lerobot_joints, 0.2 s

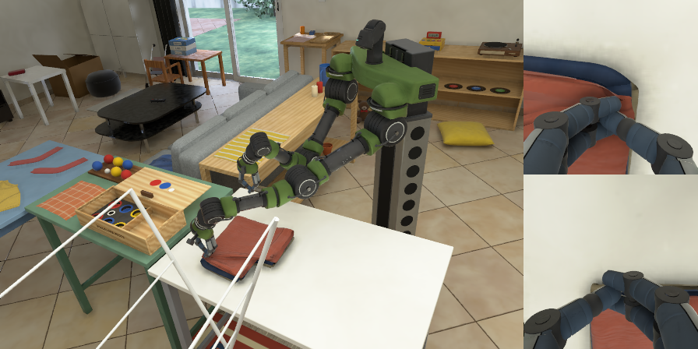R joints -35 42 91 -40 -111 -133, 599 58 927, 0 0 -100, -83 56 0, 0, tips 0 0 139, 12 1 144, -12 1 144. L joints 10 64 31 33 -72 121, 821 294 833, 0 0 -100, 71 -70 0, 0, tips 0 -1 141, 12 0 144, -12 -1 144. Torso joints 453. Base. Camera 751 1464 1852, -12 -85 -52, -98 20 -9
{"right_j1.pos": -34.8, "right_j2.pos": 42.4, "right_j3.pos": 91.0, "right_j4.pos": -39.8, "right_j5.pos": -110.8, "right_j6.pos": -133.1, "right_grip.pos": 0, "right_thumb_x.pos": 0.0, "right_thumb_y.pos": 0.3, "right_thumb_z.pos": 139.2, "right_index_x.pos": 11.5, "right_index_y.pos": 1.3, "right_index_z.pos": 144.3, "right_middle_x.pos": -11.5, "right_middle_y.pos": 0.8, "right_middle_z.pos": 144.5, "left_j1.pos": 10.0, "left_j2.pos": 64.2, "left_j3.pos": 30.9, "left_j4.pos": 33.2, "left_j5.pos": -72.2, "left_j6.pos": 121.5, "left_grip.pos": 0, "left_thumb_x.pos": 0.0, "left_thumb_y.pos": -1.4, "left_thumb_z.pos": 140.8, "left_index_x.pos": 11.5, "left_index_y.pos": 0.3, "left_index_z.pos": 143.7, "left_middle_x.pos": -11.5, "left_middle_y.pos": -0.5, "left_middle_z.pos": 143.7, "t1.pos": 453.3, "forward.pos": 0.0, "left.pos": 0.0, "turn_left.pos": 0.0}

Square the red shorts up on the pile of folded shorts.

{"right_j1.pos": -34.7, "right_j2.pos": 42.5, "right_j3.pos": 90.8, "right_j4.pos": -39.8, "right_j5.pos": -110.8, "right_j6.pos": -133.0, "right_grip.pos": 0, "right_thumb_x.pos": 0.0, "right_thumb_y.pos": 6.5, "right_thumb_z.pos": 136.4, "right_index_x.pos": 11.5, "right_index_y.pos": -4.9, "right_index_z.pos": 142.0, "right_middle_x.pos": -11.5, "right_middle_y.pos": -6.0, "right_middle_z.pos": 141.1, "left_j1.pos": 10.0, "left_j2.pos": 64.6, "left_j3.pos": 28.8, "left_j4.pos": 33.5, "left_j5.pos": -70.8, "left_j6.pos": 120.5, "left_grip.pos": 0, "left_thumb_x.pos": 0.0, "left_thumb_y.pos": -20.1, "left_thumb_z.pos": 128.5, "left_index_x.pos": 11.5, "left_index_y.pos": 17.6, "left_index_z.pos": 133.2, "left_middle_x.pos": -11.5, "left_middle_y.pos": 15.5, "left_middle_z.pos": 133.9, "t1.pos": 453.2, "forward.pos": 0.0, "left.pos": 0.0, "turn_left.pos": 0.0}
